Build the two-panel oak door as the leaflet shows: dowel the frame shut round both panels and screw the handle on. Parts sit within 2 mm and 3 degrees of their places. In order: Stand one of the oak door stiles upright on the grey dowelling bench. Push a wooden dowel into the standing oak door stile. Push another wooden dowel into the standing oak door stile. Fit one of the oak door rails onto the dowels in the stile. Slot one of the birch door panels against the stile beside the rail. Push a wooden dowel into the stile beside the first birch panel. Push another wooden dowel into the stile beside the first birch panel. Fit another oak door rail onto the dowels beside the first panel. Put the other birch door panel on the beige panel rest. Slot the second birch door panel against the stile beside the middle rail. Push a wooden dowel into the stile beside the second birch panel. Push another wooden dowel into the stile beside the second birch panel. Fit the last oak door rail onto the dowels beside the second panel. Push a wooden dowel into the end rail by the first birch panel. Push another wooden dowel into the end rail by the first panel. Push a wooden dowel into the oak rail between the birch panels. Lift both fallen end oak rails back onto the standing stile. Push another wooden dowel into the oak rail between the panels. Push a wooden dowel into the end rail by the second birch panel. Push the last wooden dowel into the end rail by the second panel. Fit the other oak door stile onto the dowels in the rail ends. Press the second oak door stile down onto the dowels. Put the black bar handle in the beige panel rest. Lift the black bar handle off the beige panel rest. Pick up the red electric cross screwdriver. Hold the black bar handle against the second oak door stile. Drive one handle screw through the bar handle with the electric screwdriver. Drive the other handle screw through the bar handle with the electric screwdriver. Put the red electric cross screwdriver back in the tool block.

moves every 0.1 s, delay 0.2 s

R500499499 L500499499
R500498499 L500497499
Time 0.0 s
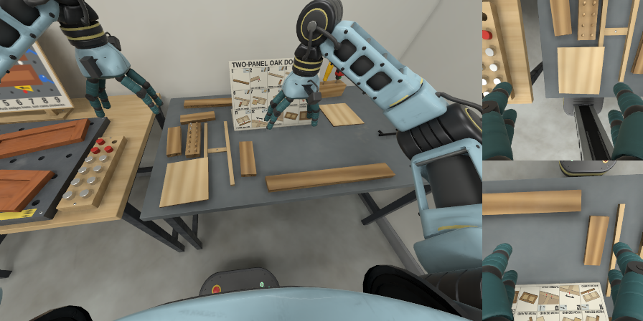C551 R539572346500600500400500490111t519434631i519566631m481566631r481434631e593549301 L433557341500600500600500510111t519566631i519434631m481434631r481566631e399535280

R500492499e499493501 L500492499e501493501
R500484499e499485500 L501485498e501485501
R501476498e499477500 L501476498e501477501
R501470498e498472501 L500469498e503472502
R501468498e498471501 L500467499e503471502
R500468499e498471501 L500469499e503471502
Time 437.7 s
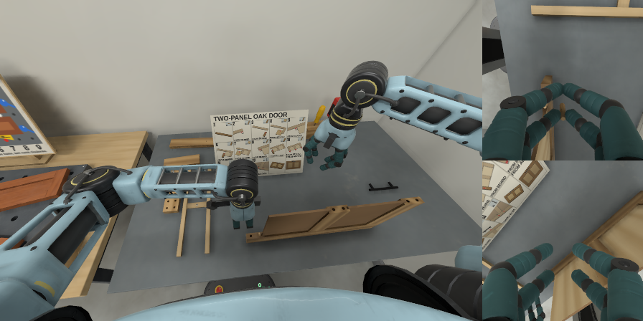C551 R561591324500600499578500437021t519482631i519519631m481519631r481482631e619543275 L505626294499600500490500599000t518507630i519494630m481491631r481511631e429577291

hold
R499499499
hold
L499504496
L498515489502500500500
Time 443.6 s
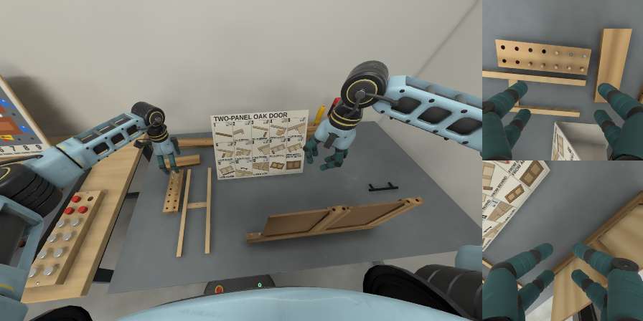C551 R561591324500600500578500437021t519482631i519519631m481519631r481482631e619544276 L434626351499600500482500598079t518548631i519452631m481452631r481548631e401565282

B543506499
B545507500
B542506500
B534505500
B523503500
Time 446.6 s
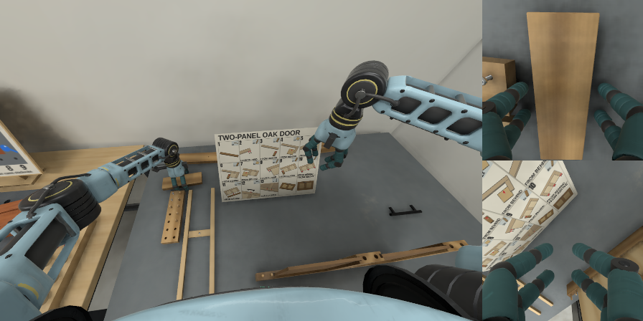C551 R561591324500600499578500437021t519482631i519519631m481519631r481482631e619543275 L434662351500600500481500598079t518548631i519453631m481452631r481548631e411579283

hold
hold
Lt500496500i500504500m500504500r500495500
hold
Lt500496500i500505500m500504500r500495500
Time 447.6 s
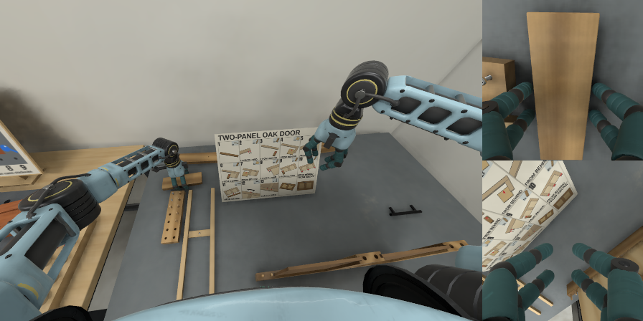C551 R561591324500600499578500437021t519482631i519519631m481519631r481482631e619543275 L434662351500600500481500598065t518541631i519459631m481458631r481540631e411579283

Lt500495500i500505500m500505500r500495500
Lt500495500i500501500m500505500r500495500
Lt501500500m500505500r500499500
Lt500495499i500508499m500507499r500492499
Lt500483496i500527494m500526494r500474494
Lt500472492i500542485m500541486r500459485
Lt500469490i500546481m500546482r500455481
Lt500471490i500546481
Lt500471491
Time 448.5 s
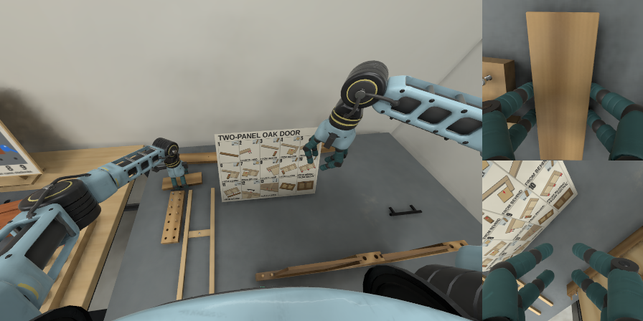C551 R561591324500600499578500437021t519482631i519519631m481519631r481482631e619543275 L434662351500600500481500598052t519533630i519464631m481464631r481533631e411579283

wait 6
R475494496500489500500t500492500i500507500m500507500r500492500 L500487498
R450488492500478500500 L500475497
R429483490500470500500 L502462494501500497500
R423482489500467500500m500503500 L504456489501500492500
R422482488500467501500r500499500e448483544 L511451481502501485500
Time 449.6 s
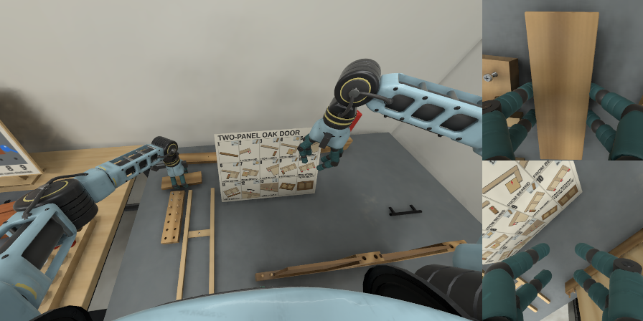C551 R551589323500600499586499449033t519475631i519524631m481524631r481476631e612541284 L434657351500600500481500598052t519532630i519464631m481464631r481533631e407577282

R423482488500467501500e445482539 L517448472503502479500
R423481488501467501500e439482535 L524447464504502473500
R427482488501468501500e438485529 L527448459504503468500
R448488491500477501500 L529448456504503466500
R472494494 L529449455504504465500
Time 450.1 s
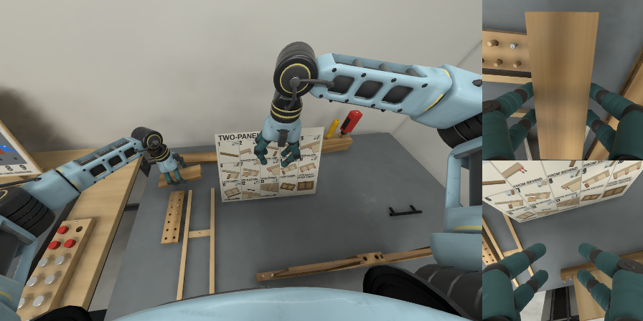C551 R522582320501600499599499490035t519474631i519526631m481526631r481474631e595535298 L440639343521598504482500598052t519532630i519464631m481464631r481533631e395572272

R492498498500496502500 L531449455505503465500
L533450456505503465500
L533450456505503465500
L530453458504504466500
L520466470503503475500
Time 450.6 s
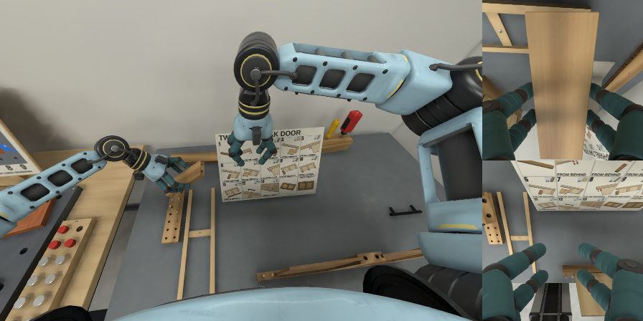C551 R509579318500600499599500510035t519474631i519526631m481526631r481474631e584532303 L455616323568572509487500599052t519532630i519464631m481464631r481532631e380568249

hold
L504493495
hold
hold
R501499498
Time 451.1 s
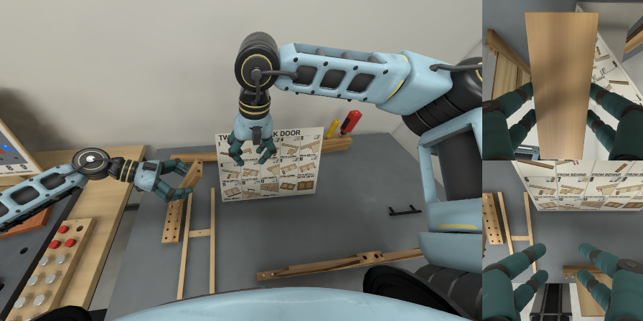C551 R509579318500600499599500510035t519474631i519526631m481526631r481474631e584533303 L462605314585552509490500599052t519532630i519464631m481464631r481532631e378566243

hold
hold
R501499498 L502499498
hold
hold
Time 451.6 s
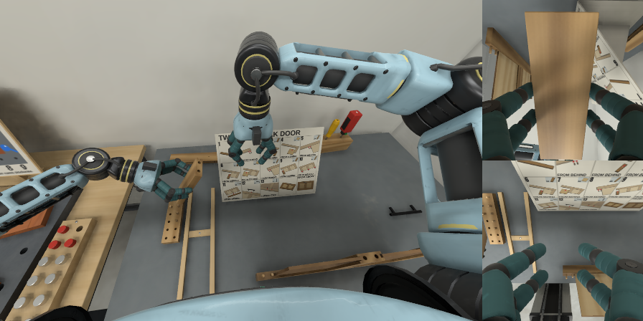C551 R509579318500600499599500510035t519474631i519526631m481526631r481474631e584532303 L462605314585551509490500599052t519532630i519464631m481464631r481532631e378566243

hold
hold
B497499500
B488497500
B476493501
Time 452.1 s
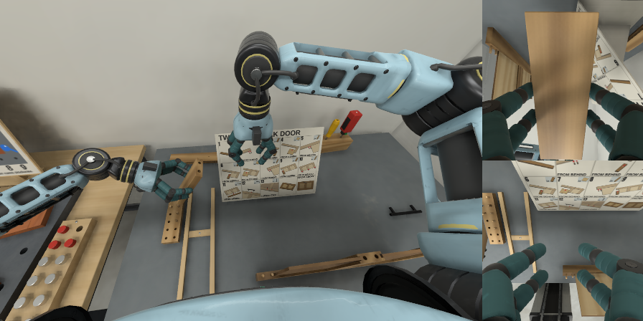C551 R509579318500600499599500510035t519474631i519526631m481526631r481474631e584532303 L462605313585551509490500599052t519532630i519464631m481464631r481532631e378566243

B464490501
B454487501
B446484501
B441483501
B438482501
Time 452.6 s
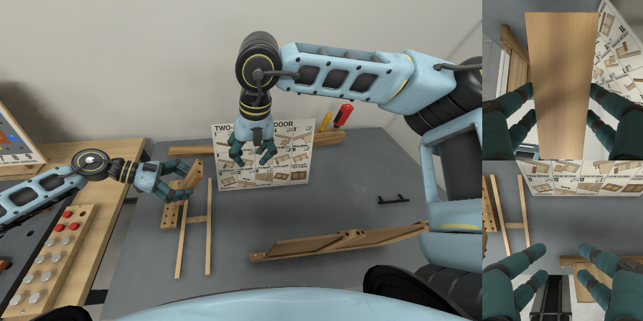C551 R509579317500600499599500510035t519474631i519526631m481526631r481474631e583532305 L463604312585551508490500600052t519532630i519464631m481464631r481532631e377565244

B438482502
B442483502
B448485501
B456487501
B466490501
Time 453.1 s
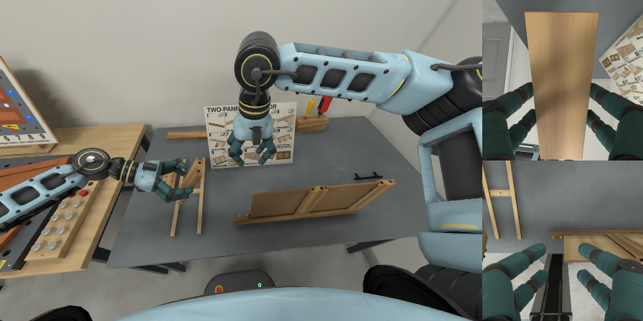C551 R509579318500600500599500510035t519474631i519526631m481526631r481474631e582532306 L462604314585551509490500599052t519532630i519464631m481464631r481532631e376566246

B479494500
B491498500
hold
hold
hold
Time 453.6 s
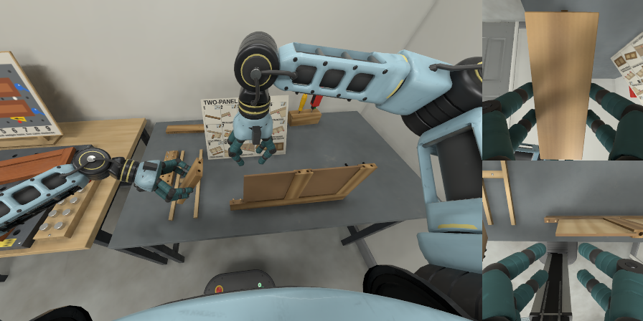C551 R509579319500600500599500510035t519474631i519526631m481526631r481474631e583533304 L462604314585551509490500599052t519532630i519464631m481464631r481532631e377566244

hold
Lt500472492i501546480m501546481r501457481
hold
hold
hold
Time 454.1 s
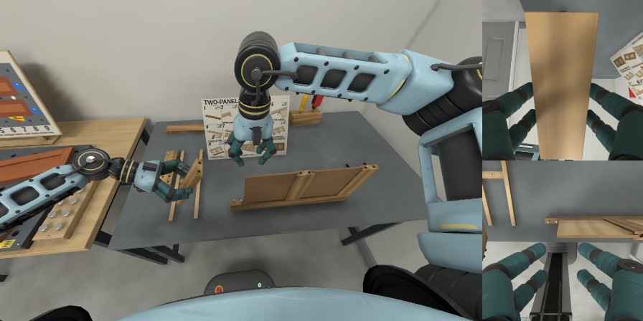C551 R509579318500600500599500510035t519474631i519526631m481526631r481474631e584532303 L462605313585551509490500599052t519532630i519464631m481464631r481533631e377566243

R481502497 L506507500501500489500
R462504494 L512514499502500477500
R446505492 L515521500503500469500
R440507493 L514524502504500467500
R440509493 L513528502504499470500
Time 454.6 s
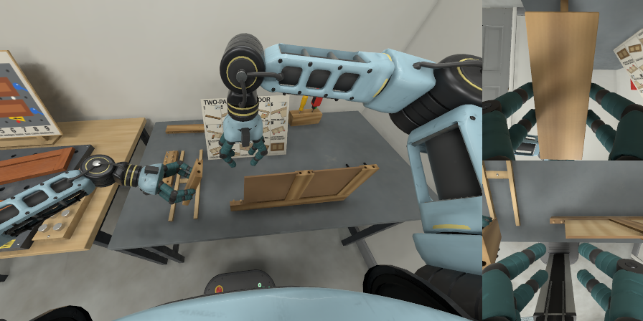C551 R501580317500600499599500510035t519474631i519526631m481526631r481474631e578532304 L464607314592538508491501600052t519532630i519464631m481464631r481533631e378568243

R444512493 L513529501503499474500
R450518492 L511522500502499483500
R458523493
R472519495
R486511497
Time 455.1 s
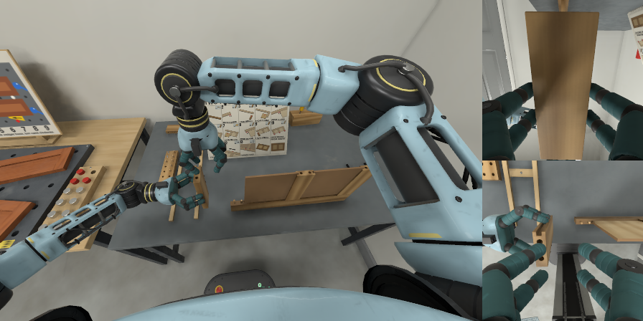C551 R476586315501600499599499510035t519474631i519526631m481526631r481474631e552534307 L470617314600500509491500600052t519532630i519464631m481464631r481533631e388588244

hold
hold
hold
hold
hold
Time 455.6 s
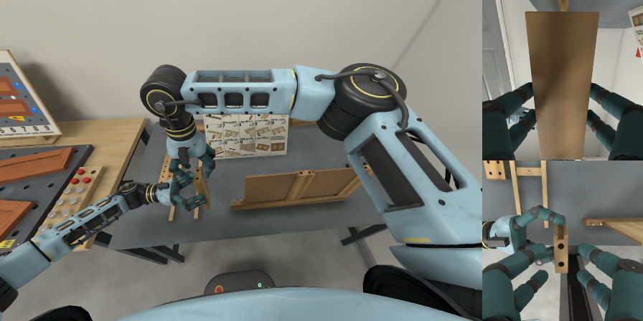C551 R472589314500600499599500510035t519474631i519526631m481526631r481474631e549535306 L470617314600500510490500600052t519532630i519464631m481464631r481533631e388588244

hold
R501500500 L500499500
hold
hold
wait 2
R501507499
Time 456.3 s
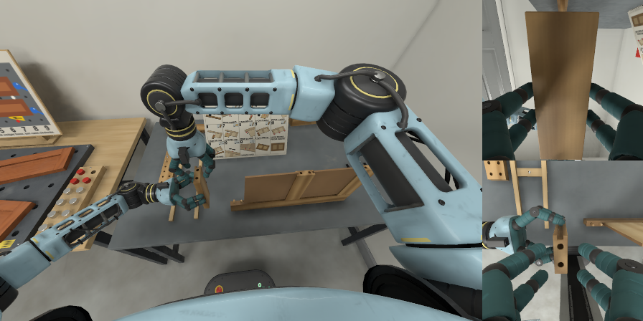C551 R472589315500600499599500510035t519474631i519526631m481526631r481474631e549536306 L470617315600500510490500600052t519532630i519464631m481464631r481533631e388588244

R501515499
R501521499
R501521499501500501500 Li501546480m501545481r501457481
R501515499 Li501546480m501545481r501457481
Li501546480m501545481r501457481
Li501546480m501545481r501457481
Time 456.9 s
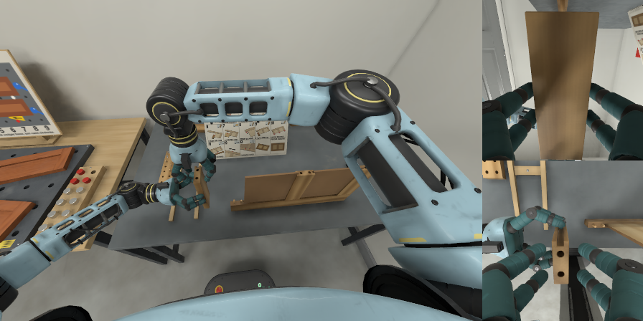C551 R472595315500600500599500510035t519474631i519526631m481526631r481474631e549538307 L470617315600500510490500600052t519532630i519464631m481464631r481533631e388588244

Li501546480m501545481r501457481
Li501546480m501545481r501457481
Li501546480m501545481r501457481
Rt500505500i500495500m500495500r500505500 Li501546480m501545481r501457481
Li501546480m501545481r501457481
Rt500505500m500495500r500505500 Li501546480m501545481r501457481
Rt500505500i500496500m500495500r500505500 Li501546480m501545481r501457481
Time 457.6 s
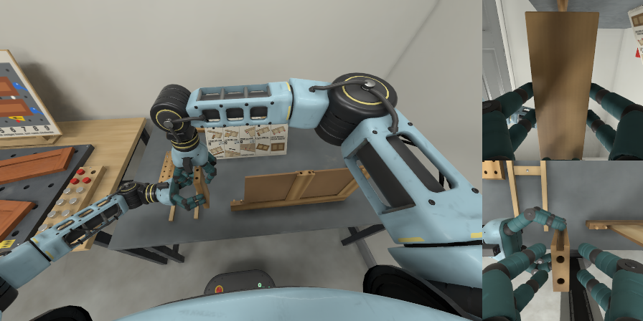C551 R472597315499600500599501510034t519475631i519525631m481525631r481475631e549539307 L470617315600500510490500600052t519532630i519464631m481464631r481533631e388588244

Rt500505500i500496500m500495500r500505500 Li501546480m501545481r501457481
Rt500505500i500496500m500495500r500505500 Li501546480m501545481r501457481
Rt500501500i500496500m500495500r500505500 Lt500473492i501546480m501545481r501457481
Rt500499500i500496500m500495500r500505500 Li501546480m501545481r501457481
Ri500496500m500499500r500499500 Li501546481m501545481r501457481
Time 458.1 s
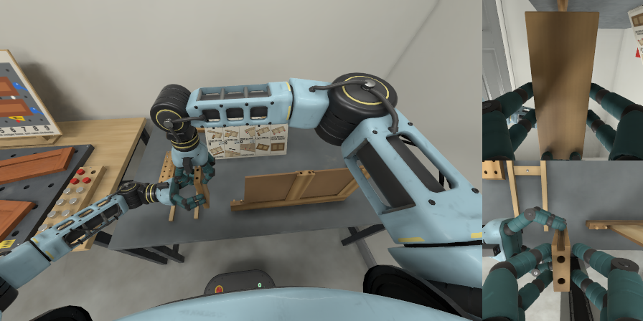C551 R472597315499600500599501510019t519482631i519518631m481517631r481482631e549539307 L470617315600500510490500600052t519532630i519464631m481464631r481533631e388588244

Ri500496500 Li501546481m501545481r501457481
Rt500506499i500493498m500491497r500510497 Li501546481m501545481r501457481
Rt500517493i500478489m500475488r500527488 Li501546481m501545481r501457481
Rt500526487i500465477m500463476r500539476 Li501546481m501545481r501457481
Rt500527484i500462472m500460471r500541471 Li501546481m502545481r501457481
Rt500526486r500541472 Li502546481m502545481r502457481
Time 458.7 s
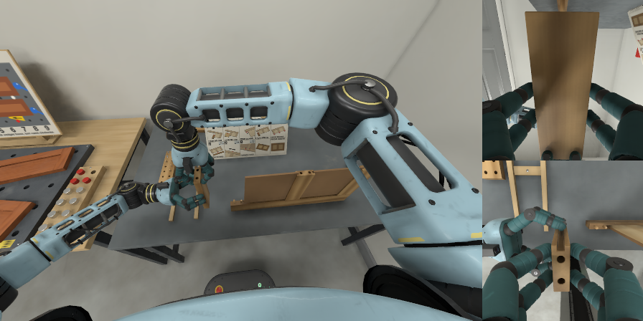C551 R472597315499600500599501510012t519485630i519513630m481513631r481485631e549539307 L470617315600500510490500600052t519533630i519464631m481464631r481533631e388588244

Ri500462473r500540472 Li502546481m502545481r502457481
Li502546481m502545481r502457481
Li502546481m502545481r502457481
Li502546481m502545481r502457481
Li502546481m502545481r502457481
Lt500479495i501537488m501536488r501466488
Lt500493499i501513498m501513498r501488498
Lt500501500i500499500m500499500r500501500
Lt500503500i500497500m500497500r500503500
Lt500504500i500495500m500495500r500504500
Lt500512500i500489500m500489500r500512500
Li500492500m500491500
Lt500507501i500496500m500496500r500508500
Lt500501501r500502500
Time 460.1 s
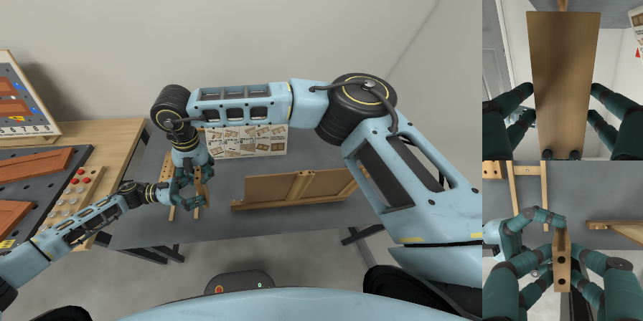C551 R472597315499600500599501510012t519485630i519513630m481513631r481485631e549539307 L470617315600500510490500600070t519542630i519456631m481456631r481541631e388588244

Lm500501500
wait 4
R502499499500503500500 L484500497t500489500i500512500m500512500r500488500
R504499499500508500500 L468500495
R507499499500518500500 L463500495t500489500i500512500m500512500r500488500
R509499500500527500500 L470499496t500490500i500511500m500512500r500489500
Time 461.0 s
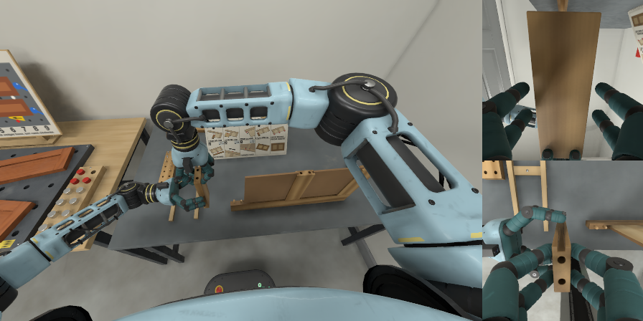C551 R472597315499600500600501509012t519485630i519513630m481513631r481485631e549539307 L467617314600500510490500600064t519540632i519459631m481459631r481541631e386586243

R513499500500536500500 L482499497500500500500t500492498i500512498m500512498r500488498
R515498501499542500500e511492500 L491500498500500501500t500496500i500504500m500504500r500496500
R516498501499545500500 L500503499500500504500t500492499i500511498m500511498r500489498
R516498501499546500500 L507506500499500507500t500483496i500523493m500524493r500477493
R516499501499546499500 L515510500499500511500t500501501i500499501m500499501r500501501
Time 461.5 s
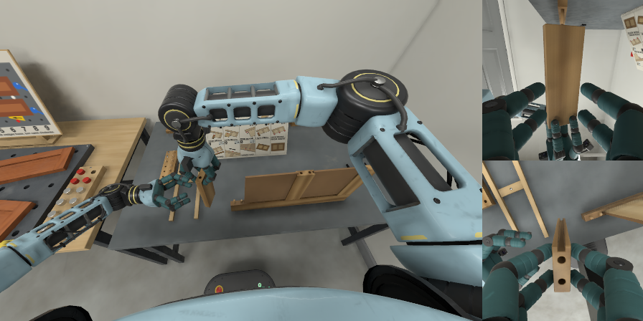C551 R476597315499600500593501464012t519485630i519513630m481513631r481485631e554537307 L457618313600500510490500600038t519528631i519473630m481473631r481527630e384584241

R517500501499546499500 L522514501498500515500t500506501
R518500501500546499500 L527516502498500517500
R520501501500545500500 L529517502498500519500t500504500m500493501r500507501
R523501501500540500500 L530517502499500519500
R526502501499534500500 L530518502499500519500
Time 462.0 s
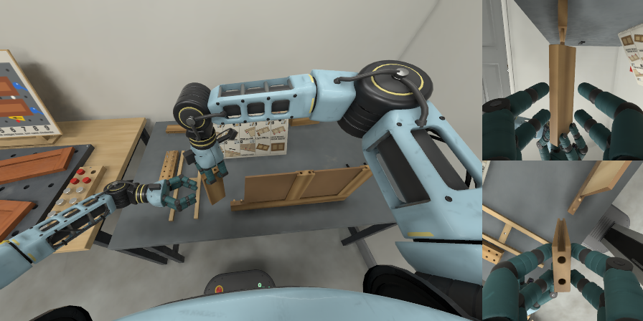C551 R483597316500600500550500413012t519485630i519513630m481513631r481485631e560534307 L464623314598519509490501600035t519526631i519475631m481475631r481525631e385583244

R531502502499524500500 L530518503498500519500
R533502502500515500500 L528516503498500519500
R526501502500508499500 L520511502499500514500
R515501500500503499500 L511505500
hold
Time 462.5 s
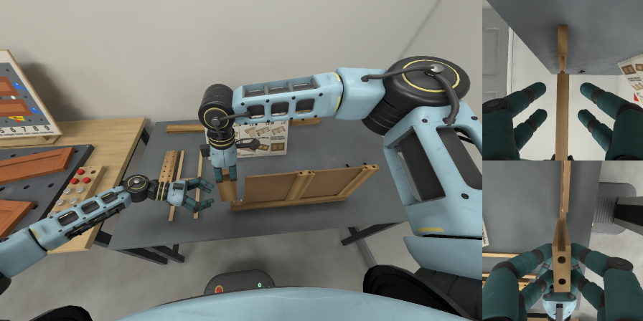C551 R494599317499600500511500401012t519485630i519513630m481513631r481485631e571533306 L476632315589544508491501600038t519527631i519473631m481473631r481527631e387582252

hold
hold
R501499499
R503500499499500501500
R506501499499501503500
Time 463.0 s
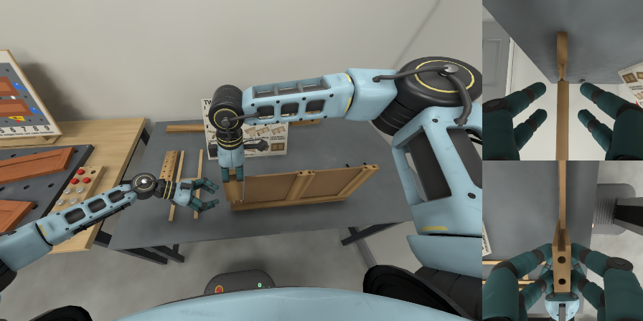C551 R496599317500600499510499400012t519485630i519513630m481513631r481485631e572533306 L478633316587548508491500600038t519527631i519473631m481473631r481527631e387582252

R506502499499501503500
hold
hold
R501499499t500524487m500460470
hold
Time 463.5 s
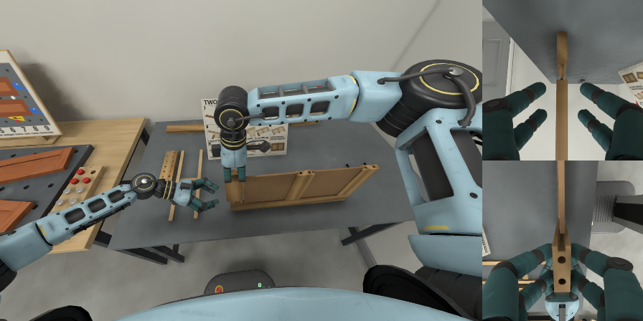C551 R498600317497600498509499400012t519485630i519513630m481513631r481485631e574534306 L478633316587548508491500600038t519527631i519473631m481473631r481527631e386582252

hold
R502499499
R503499499500500501500
R505499499
R507500499
R507500499500499499500
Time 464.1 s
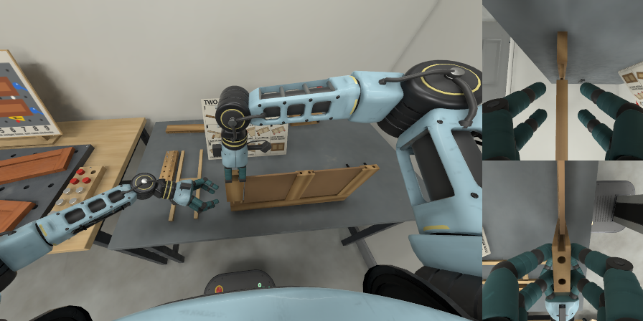C551 R498600317497600498509499400012t519485630i519513630m481513631r481485631e575534306 L478633316587548508491500600038t519527631i519473631m481473631r481527631e387582252

hold
R504500500500500498500
R504500500500500498500
hold
R503500499
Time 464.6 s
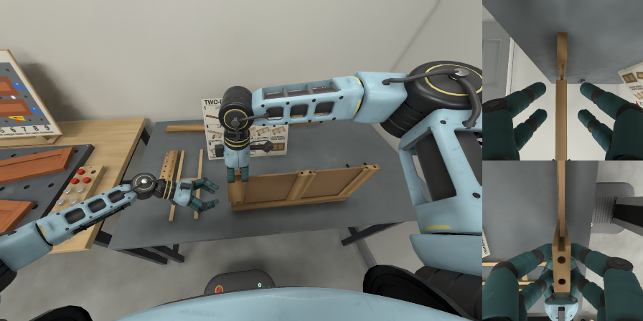C551 R500600317498600498510498400012t519485630i519513630m481513631r481485631e576534306 L478633316587548508491500600038t519527631i519473631m481473631r481527631e387582253

hold
hold
R500499498500501500500
R499499498500501501500
R498498498
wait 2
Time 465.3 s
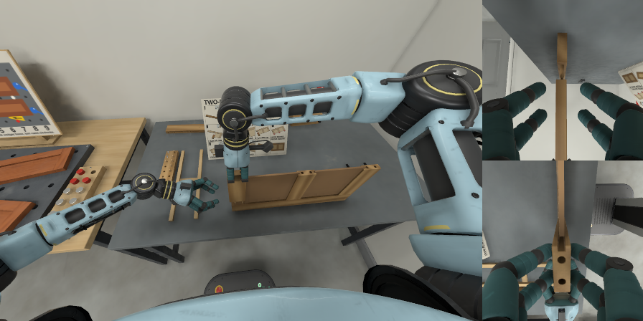C551 R499600317499600498509498400012t519485630i519513630m481513631r481485631e575534306 L478633316587548508491500600038t519527631i519473631m481473631r481527631e387582252

hold
hold
hold
R502499499501500501500
R503499499
R505500500
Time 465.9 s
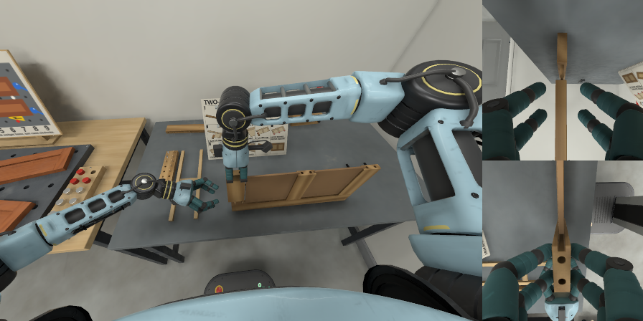C551 R499600317498600498509498400012t519485630i519513630m481513631r481485631e575534306 L478633316587548508491500600038t519527631i519473631m481473631r481527631e387582252

R507500500
R507500500
R505500499500500499500
R504500499500500498500
R504500499
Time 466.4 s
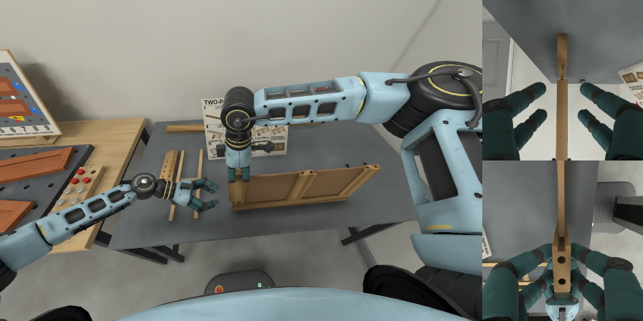C551 R500600317497600499509499400012t519485630i519513630m481513631r481485631e577534305 L478633316587548508491500600038t519527631i519473631m481473631r481527631e387582252

R504500499500500498500
hold
hold
hold
R500499500500500501500
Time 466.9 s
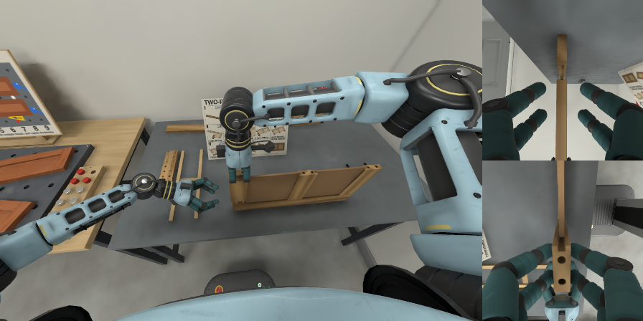C551 R501600317499600499509499400012t519485630i519513630m481513631r481485631e577534305 L478633316587548508491500600038t519527631i519473631m481473631r481527631e387582252

R499498500
R499497499500500502500
R499498499
hold
R500499499
hold
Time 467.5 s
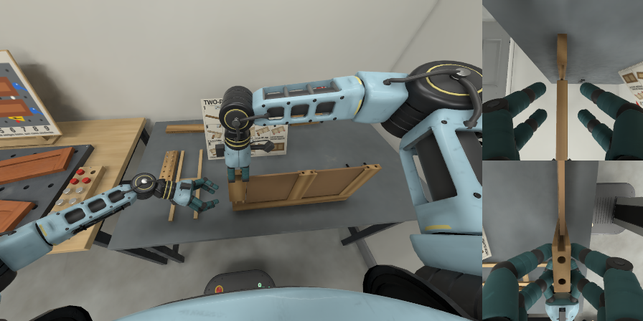C551 R500600317498600499509499400012t519485630i519513630m481513631r481485631e576534305 L478633316587548508491500600038t519527631i519473631m481473631r481527631e387582252

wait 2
R502499499
R504499499
R507500499
R507500499t500524488i500462472r500541471
R505500499500500499500
R504500499500500498500
